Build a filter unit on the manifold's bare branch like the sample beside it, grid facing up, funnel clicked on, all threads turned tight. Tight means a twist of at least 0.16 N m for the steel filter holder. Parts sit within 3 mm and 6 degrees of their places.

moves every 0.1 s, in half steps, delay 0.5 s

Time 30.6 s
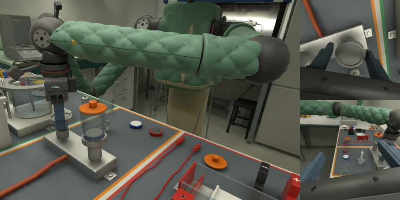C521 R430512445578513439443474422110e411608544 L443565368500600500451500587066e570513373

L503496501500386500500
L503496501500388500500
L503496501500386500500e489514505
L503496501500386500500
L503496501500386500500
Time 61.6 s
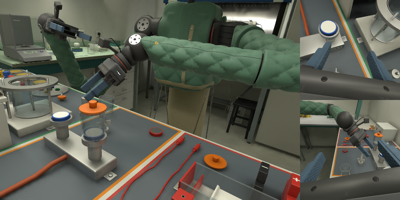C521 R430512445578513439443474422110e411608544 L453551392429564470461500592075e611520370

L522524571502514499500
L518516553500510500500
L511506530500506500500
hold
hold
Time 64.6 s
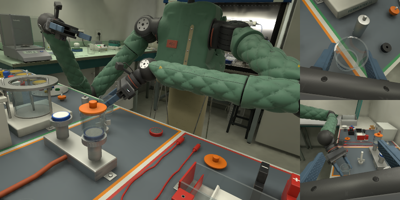C521 R430512445578513439443474422110e411608544 L458573425424564488484500599056e610536372

L482440416500484500500
L477444405500482500500
L478448407501480502500e492478497
L478448407499480503500
L478450407498480501500
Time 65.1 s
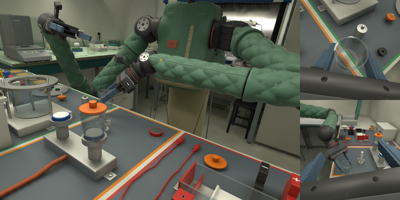C521 R430512445578513439443474422110e411608544 L457565423424564487483500599056e610530371

L479450405498476501500
L480460406500478500500
L477468405500484500500
L478480414500488500500
L485492430498490501500
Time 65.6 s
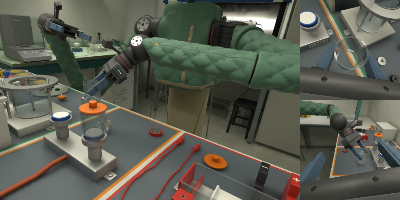C521 R430512445578513439443474422110e411608544 L451552399427564475467500595056e609521370

L494498455498492501500
L498498479
hold
hold
hold
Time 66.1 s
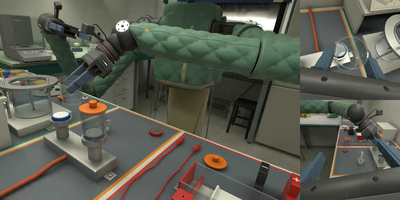C521 R430512445578513439443474422110e411608544 L444543374433564464452500588056e605515369

L493510494
L485522489
L488526492
L498522501
L503520503
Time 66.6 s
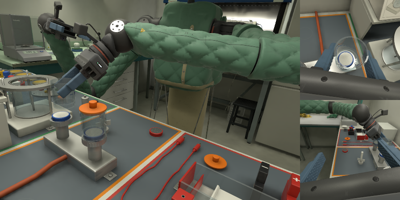C521 R430512445578513439443474422110e411608544 L443543368434564461449500586056e604515369

L503518503
L500516500
L499516498502500499500
L499518498
L498524496501500497500
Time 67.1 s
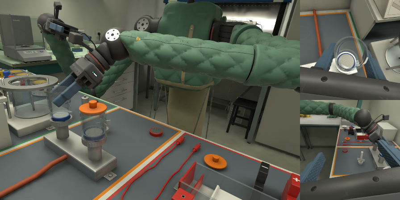C521 R430512445578513439443474422110e411608544 L440549366434564461449500586056e602518369

L497526497
hold
hold
hold
L502508499
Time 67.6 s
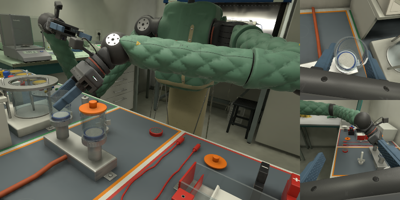C521 R430512445578513439443474422110e411608544 L440551366433563461449500586056e602520369

L504494500501498497500
L503492501500498500500
hold
L503492501
hold
L503492501500500500519
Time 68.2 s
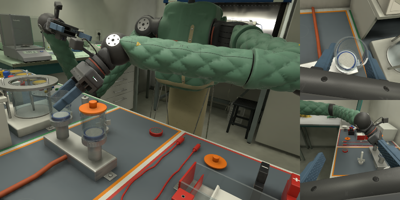C521 R430512445578513439443474422110e411609544 L440551366433564461449500586056e601520369

hold
hold
hold
hold
hold
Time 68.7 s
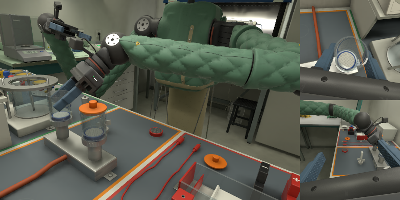C521 R430512445578513439443474422110e411608544 L440551366434564461449500586056e602519369

L508496503
L529482516
L555468527
L580472525500494500500
L599488514500486500500
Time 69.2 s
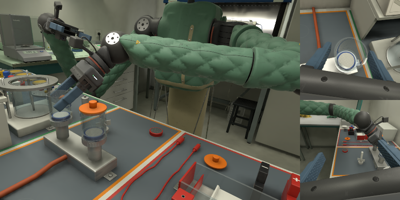C521 R430512445578513439443474422110e411608544 L440550366434564461449500586075e602519369

L607506502500480500500
L609518491500478500500
L609522486500476500500
L609522486500476500500
L610520488500476500500
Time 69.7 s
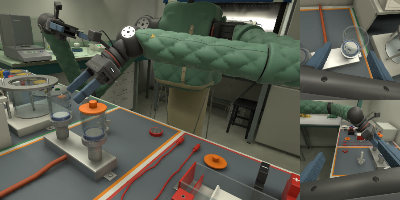C521 R430512445578513439443474422110e411608544 L453546371435564459446500584075e610517369

L611520490500476500500
L611522490502476499500
L611522490502474499500
L608520489499476498500
L608522489499476498500
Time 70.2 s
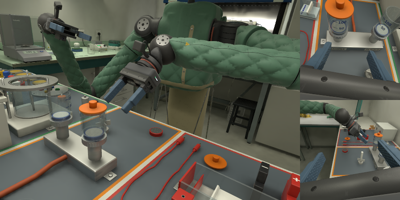C521 R430512445578513439443474422110e411608544 L481551368444563446430500572075e633520373

L606520489500476500500
L606520489500476500500
L607520491500476500500e572492541
L609520491500476500500
L602524489499476498500
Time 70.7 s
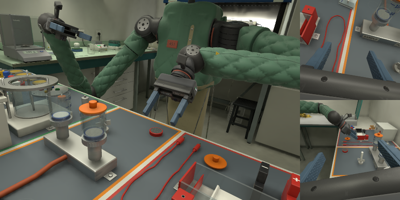C521 R430512445578513439443474422110e411608544 L511557365458564435416500554075e656522381

L588530487501480497500
L549536483502488499500
L517540480
L498528486
hold
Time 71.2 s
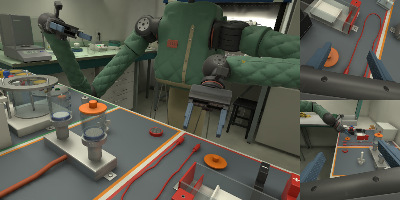C521 R430512445578513439443474422110e411608544 L540563362473564428406499535075e678520393

hold
hold
hold
hold
L497496503
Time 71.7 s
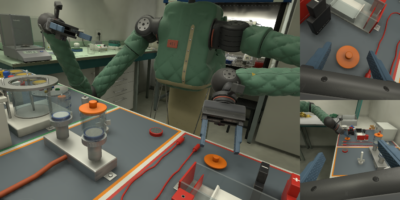C521 R430512444578513439443474422110e411608544 L548572357479565427404500528075e685522399

L495496504
hold
hold
hold
L500510500500500500463
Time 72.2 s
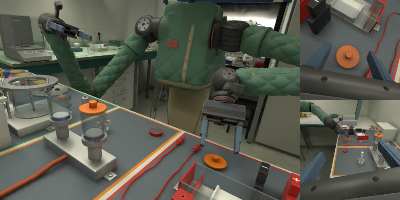C521 R430512444578513439443474422110e411608544 L549572358479564427404500528075e685522399

L501522497
L500528496
L498524496
L497514499
hold
hold
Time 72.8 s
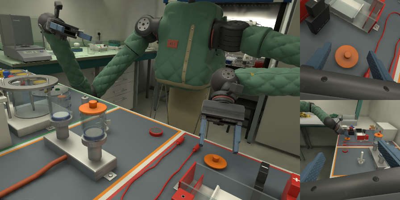C521 R430512444578513439443474422110e411608544 L548573358479564427404500528075e685522398

hold
L501498502498500501495
L501498502
hold
L499496503499500498495
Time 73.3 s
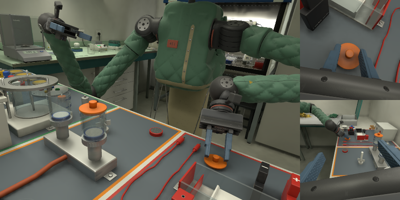C521 R430512444578513439443474422110e411608544 L548578356479564427404500528038e684524398

hold
L499496503500500500495
hold
L501496502500500500495
hold
L499498503500500500495
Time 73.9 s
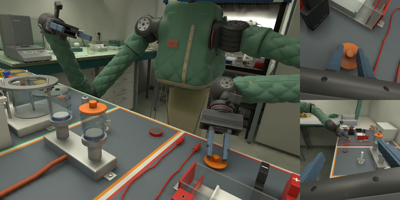C521 R430512444578513439443474422110e411608544 L548578356479564426404500528028e684525398

hold
hold
L497480503
L491448504500500500495
L466432506500508500500e475480478
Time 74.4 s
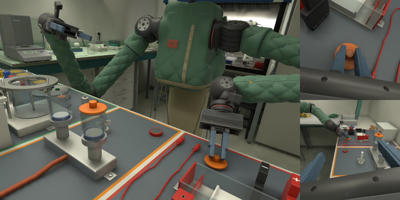C521 R430512444578513439443474422110e411608544 L548578356479564426404500528018e684524398

L427436512500522500500
L400448516500530500500
L392454518500530500500
L392456518498532501500
L390456518498532501500
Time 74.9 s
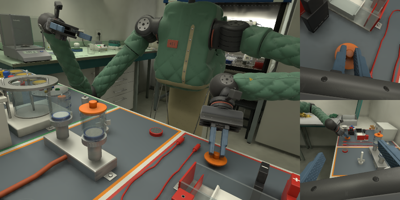C521 R430512444578513439443474422110e411608544 L547574357479564426404500528016e684523398

L392454518500532500500e426488458
L393456519500532500500e420484460
L393454519500532500500
L398458520501530502500
L395456519501530502500
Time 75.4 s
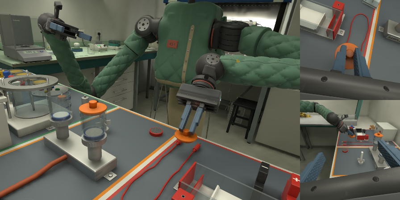C521 R430512444578513439443474422110e411608544 L523561360462564434413500550016e669521388

L397456518498532501500
L395454519498532501500
L398456520501530502500
L400458521501530502500
L402458520500530500500
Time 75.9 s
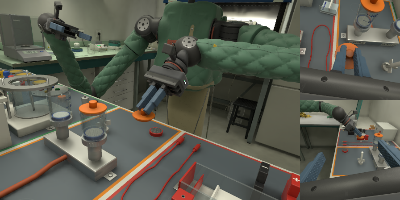C521 R430512444578513439443474422110e411608544 L494550364445565447431500572016e650517378

L419464515500526500500
L440472512500518500500
L466482508499512503500
L489490505
hold
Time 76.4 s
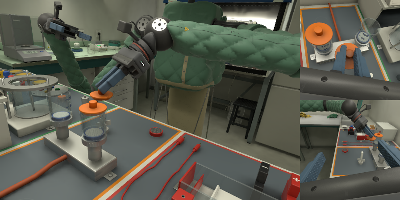C521 R430512445578513439443474422110e411608544 L466539369432564465454500589016e628512371

hold
hold
hold
hold
L504500500
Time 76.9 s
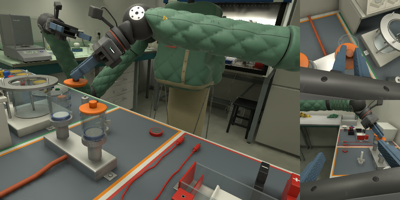C521 R430512445578513439443474422110e411608544 L452533371427564476468500595016e617509369

L506500499
hold
hold
hold
L478500494
L455506487
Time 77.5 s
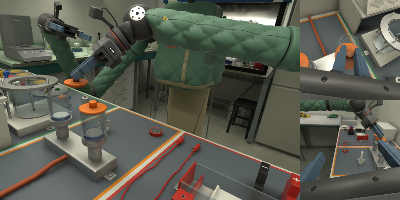C521 R430512445578513439443474422110e411608544 L452534371427564476468500595016e617509369

L448510485
L459510489
L478512494
L495518498
L503518501
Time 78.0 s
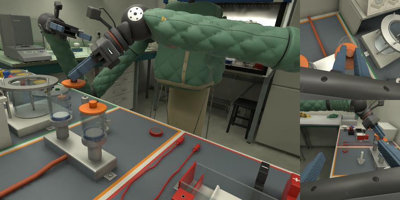C521 R430512445578513439443474422110e411608544 L449534370427564476468500595016e616509369

L503516503
L503508501
L503502501
hold
hold
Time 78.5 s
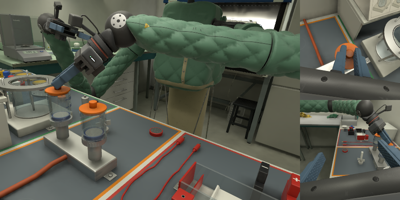C521 R430512445578513439443474422110e411608544 L441539367427564476468500595016e607512369

L503500501500500500540
L503500501500500500540
L503500501500500500540
L503496501500500500525
hold
hold
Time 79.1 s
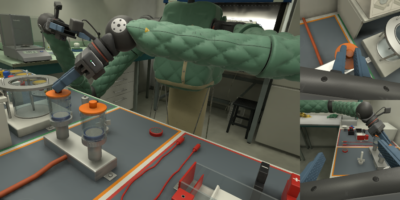C521 R430512445578513439443474422110e411608544 L441541367427564476468500595016e607513369

L505494502
L520478507
L538460512e526478500
L555448518
L564444523
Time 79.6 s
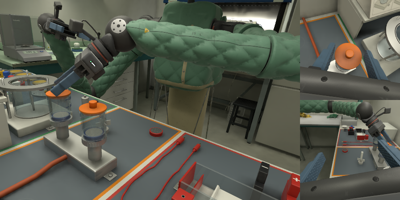C521 R430512445578513439443474422110e411608544 L441541367427564476468500595060e607513369

L571448524
L568454523
L556464520
L541474515
L523484508
